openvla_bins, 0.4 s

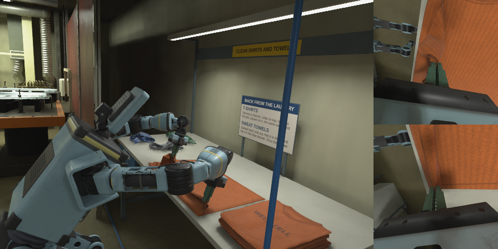R 85 331 1134, -37 93 0, 78 31 54, 4. L -78 182 1544, -29 95 6, 81 22 54, 3. Base. Camera 1404, 6 -98 -20

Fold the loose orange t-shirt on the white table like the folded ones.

115 126 135 128 126 128 3 111 126 133 128 125 127 5 139 121 126
